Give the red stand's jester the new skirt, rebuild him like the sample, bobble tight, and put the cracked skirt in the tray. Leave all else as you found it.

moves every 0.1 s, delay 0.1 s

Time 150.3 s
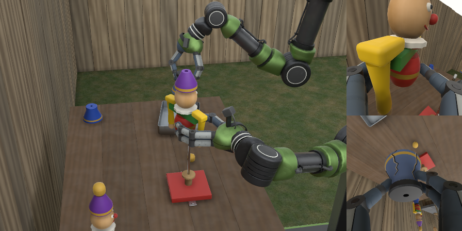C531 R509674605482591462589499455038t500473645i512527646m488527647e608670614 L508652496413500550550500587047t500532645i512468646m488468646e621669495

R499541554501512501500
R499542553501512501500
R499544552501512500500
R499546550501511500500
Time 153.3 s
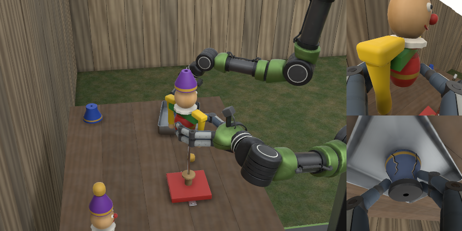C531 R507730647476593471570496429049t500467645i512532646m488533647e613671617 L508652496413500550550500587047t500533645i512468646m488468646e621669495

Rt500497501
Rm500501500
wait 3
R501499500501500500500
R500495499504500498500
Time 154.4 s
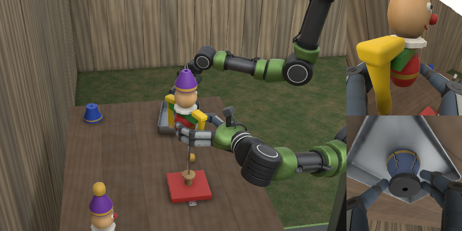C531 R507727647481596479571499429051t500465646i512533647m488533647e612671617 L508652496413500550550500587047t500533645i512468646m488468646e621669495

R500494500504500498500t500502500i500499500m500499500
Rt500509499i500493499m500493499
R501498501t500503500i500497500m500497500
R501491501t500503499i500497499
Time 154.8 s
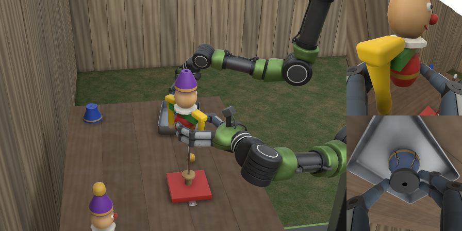C531 R507725647484597484571500429048t500468646i512532647m488532647e611671617 L508652496413500550550500587047t500533645i512468646m488468646e621669495

R499484503t500508498i500493499m500493499
R493478514500502500500t500515496i500488498m500489498
R486478528500505500500t500515496i500488497m500488497
R478481544500509500500t500516496i500487497m500487497
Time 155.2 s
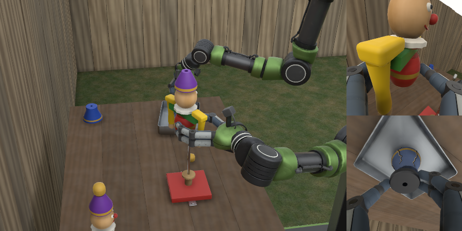C531 R506720649484597484570500429046t500469645i512532647m488531647e610671617 L508652496413500550550500587047t500533645i512468646m488468646e621669495

R473485554500512500500
R470490559500514500500
R470493561500515500500
R470496561501516500500
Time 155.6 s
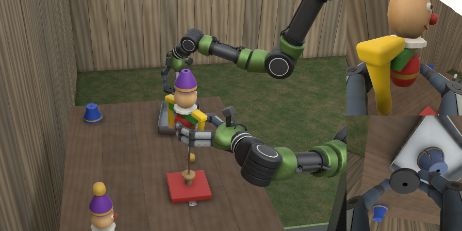C531 R496716667482597486560500420046t500469645i512531646m488531646e598668624 L508652496413500550550500587047t500533645i512468646m488468646e621669495

R470497561501515500500
R471500559501514500500
R473503556501512500500
R479507544501509500500
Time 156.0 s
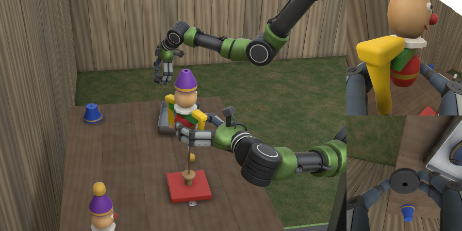C531 R486716688480597490545500410046t500469645i512531646m488531646e582660635 L508652496413500550550500587047t500533645i512468646m488468646e621669495

R486508530
R493506515
R498502506500501501500
hold
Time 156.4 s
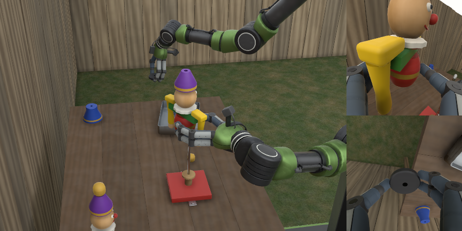C531 R481718699480598491539500408046t500469645i512531646m488531646e573652643 L508652496413500550550500587047t500533645i512468646m488468646e621669495

hold
hold
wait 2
R501498498
hold
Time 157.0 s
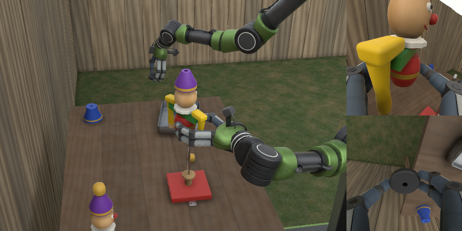C531 R481718699479597491539500408046t500469645i512531646m488531646e573652643 L508652496413500550550500587047t500533645i512468646m488468646e621669495

hold
hold
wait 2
L502499501 B501500502
L503499503 B503499504
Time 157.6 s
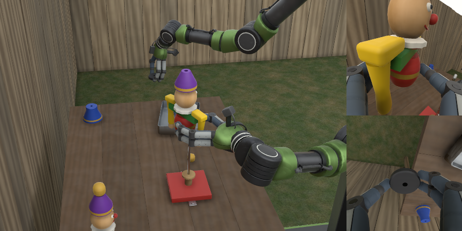C531 R481718699479597491539500408046t500469645i512531646m488531646e573652643 L508652496413500550550500587047t500533645i512468646m488468646e621669495

L504499505500501500500 B505498506
L504499506500502500500 B507498507
L505499509500503500500 B508498509
L506499510 B510497511
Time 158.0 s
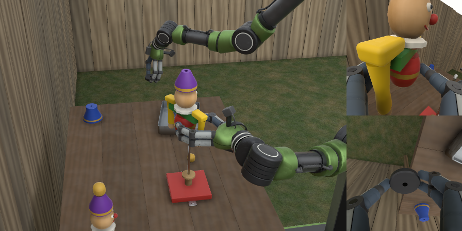C531 R476718696479597491540500408046t500469645i512531646m488531646e570652642 L508651496413500549549500587047t500533645i512468646m488468646e621669495

L508499511500503501500 B511496513
L509499513500503501500 B512496514
L509499515500504500500 B513496515
L510499516500504500500 B514496516
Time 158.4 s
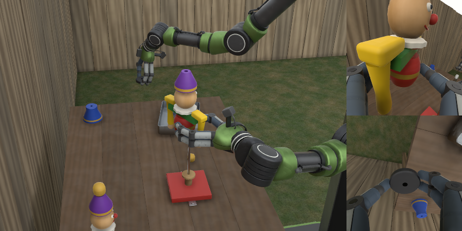C531 R466718690480597490544500410046t500469645i512531646m488531646e562652640 L508651495413500549549500587047t500533645i512468646m488468646e620670496

L510499516500505500500 B515496518
L510500517500505500500 B516496519
L511499517500505500500 B516495519
L511499518500504500500 B516495519
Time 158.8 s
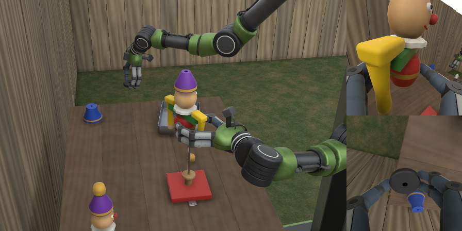C531 R453718681480597489548500412046t500469645i512531646m488531646e552652636 L507652495413500549549500587047t500533645i512468646m488468646e619670497

L512498518500504500500 B516495519
L512499519500505500500 B517495519
L511499518500505501500 B516495518
L510499517500505501500 B516495518
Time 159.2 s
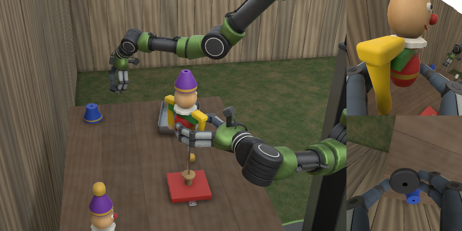C531 R440718671481597488553500415046t500469645i512531646m488531646e541652632 L508651495413500549549500587047t500533645i512468646m488468646e618671499

L510499516500504500500 B515496517
L510499515500504500500 B514496516
L510499514500504500500 B513496515
L509499513500504501500 B512496514
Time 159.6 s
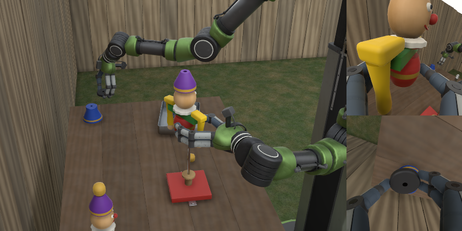C531 R428718661482597487557500418046t500469645i512531646m488531646e531652627 L507651495413500549549500587047t500533645i512468646m488468646e617671500

L508499513500503500500 B511497513
L507499511500503500500 B509497511
L507499509 B508498509
L506499507 B506498507
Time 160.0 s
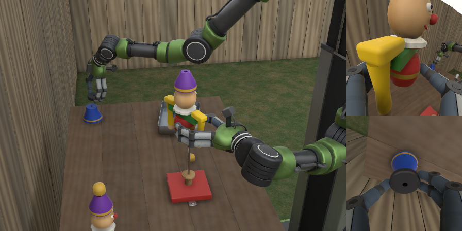C531 R420718654482597486560500420046t500469645i512531646m488531646e524652623 L508651495413500549549500587047t500533645i512468646m488468646e616671501

L505499505501501500500 B505499506
L504499503
L503499502500501500500 B501499502
hold
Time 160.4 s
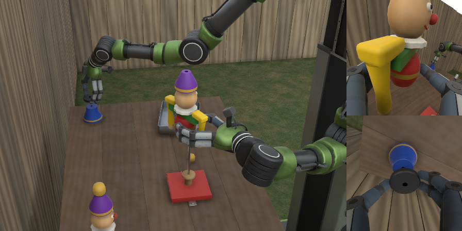C531 R417718651482597486561500421046t500469645i512531646m488531646e521652621 L508651495413500549549500587047t500533645i512468646m488468646e616671502

hold
hold
Rt500514497i500487497
hold
hold
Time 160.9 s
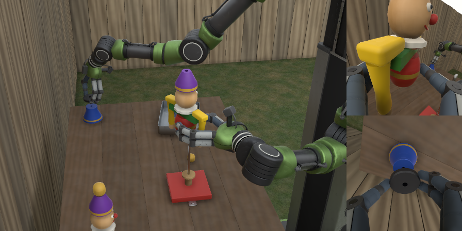C531 R417718651482597486561500421046t500469645i512531646m488531646e521652621 L508651495413501549549500587047t500533645i512468646m488468646e616671502

hold
R502505501
R503512502
R503518503499500500500
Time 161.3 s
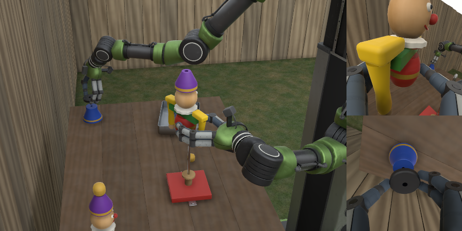C531 R417719651482597486561500421046t500469645i512531646m488531646e521652621 L508651495413500549549500587047t500533645i512468646m488468646e616671502

R503517503
R502514502
R502509501t500511498i500490498m500490498
R502505500t500504499i500497499m500497499
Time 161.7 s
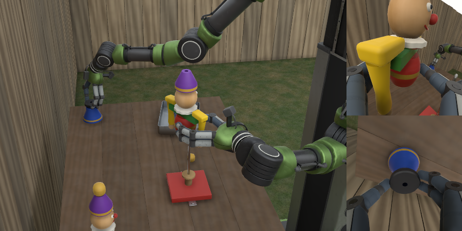C531 R418725652482597485561499421046t500469645i512531646m488531646e519651622 L508651495413501549549500587047t500533645i512468646m488468646e616671502

Rt500499500i500501500m500501500
Rt500498500i500502500m500502500
Rt500497500i500503500m500503500
R501499500t500496500i500504500m500504500
Rt500495500i500505500m500505500 Lt500481497m500517496
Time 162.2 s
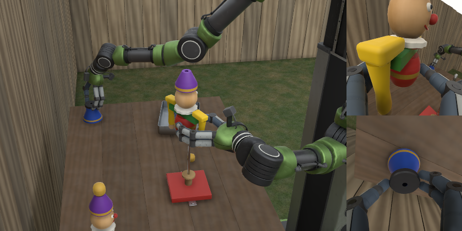C531 R418726652482597485561499421050t500466645i512533646m488533646e519651623 L508651495413500549549500587047t500533645i512468646m488468646e616671502

hold
Ri500502500
hold
Lt500482495i500515496m500515496
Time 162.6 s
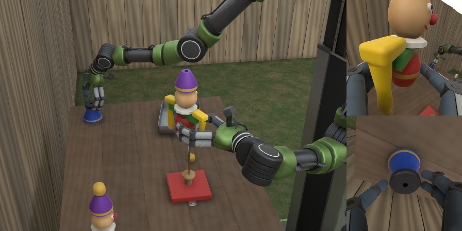C531 R418727652482597485561499421059t500462645i512538646m488537646e519650623 L508651495413501549549500587047t500533646i512468646m488468646e616671502

Lt500484496i500514497m500514497
Lm500513497
R502501500498500503500 Lt500485497i500513497
R502505500495500507500
R503510501491501512500
R504513501489501516500t500504500i500496500m500496500
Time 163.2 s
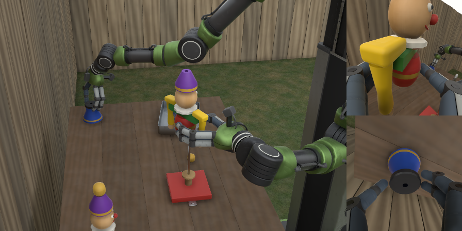C531 R418727652479596483561499421060t500461645i512538646m488538646e520651623 L508651495413501549549500587048t500533646i512468646m488469646e616671502

R504512501489501516500t500512500i500488500m500488500
R504510501491501513500
R502505501494501508500t500501500i500499500m500499500
Rt500504499i500497499m500497499
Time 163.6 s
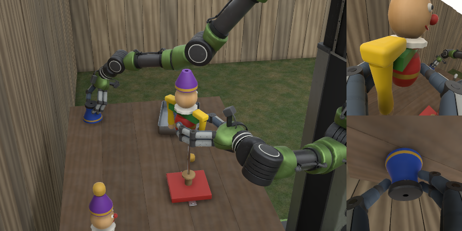C531 R418731652463589472561500421043t500470645i512530647m488530647e526655625 L508651495413500549549500587048t500533646i512468646m488469646e616671502

Rt500505499i500496499
Rt500507499i500494499m500495499
hold
R501497499t500506499i500493499m500495499
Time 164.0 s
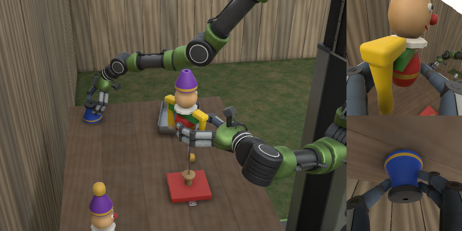C531 R418732653460587470560500420042t500471645i512530646m488529646e527655625 L508651495413501549549500587048t500533646i512468646m488469646e616671502

R501491499502500499500t500507499i500492499m500494499
R501482499503499497500t500508498i500492499
R501469498504499495500t500509498i500492499m500493499
R502459495505498494500t500510497i500493498m500491498
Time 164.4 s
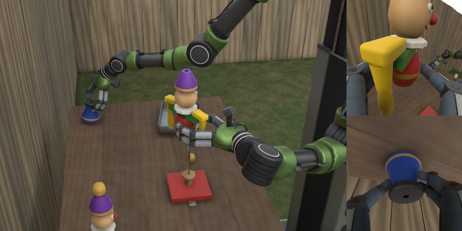C531 R418729652462588472561500420039t500472645i512527646m488529646e528656624 L508651495413501549549500587048t500533646i512468646m488469646e616671502

R507449486504496495500t500511498i500493499m500489498
R513444476502493497500t500512497m500488497
R519444465500490499500t500513497i500492498
R523447458499489500500i500491498m500487497
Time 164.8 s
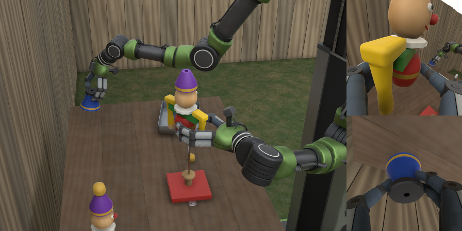C531 R421713647468591474565500424038t500473645i512526646m488528646e531658621 L508651495413501549549500587048t500533646i512468646m488469646e616671502

R525451454499488500500t500514496i500490498m500486497
R525454452500487500500
R526456450500486500500
R526458449500485500500
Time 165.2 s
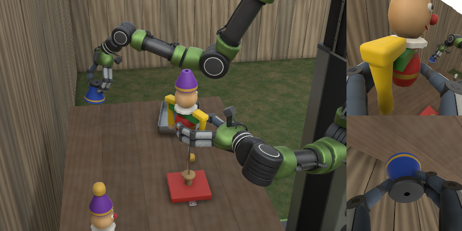C531 R428696632472591470575500433037t500473645i512526646m488528647e538663616 L508651495413500549549500587048t500533646i512468646m488469646e616671502

R527460447499484500500
R527461447499483500500
R528462446499483500500
R528463446499483500500
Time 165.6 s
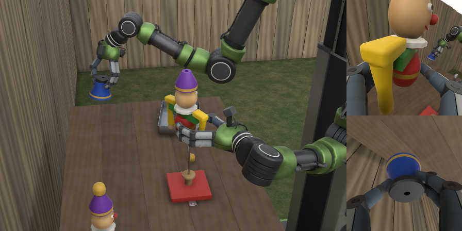C531 R437683614478591465585501448037t500473645i512526646m488528647e543665612 L508651495413500549549500587048t500533646i512468646m488469646e616671502

R528465445499483500500
R529466445499482499500
R529466444499482499500
R529466444499482500500
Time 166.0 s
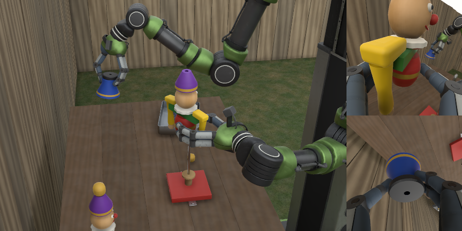C531 R447671595486591461594500466037t500473645i512526646m488528647e545666608 L508651495413500549549500587048t500533646i512468646m488469646e616671502

R528468444500483500500
R529469444500483500500
R529470443500484500500
R530471443499484500500
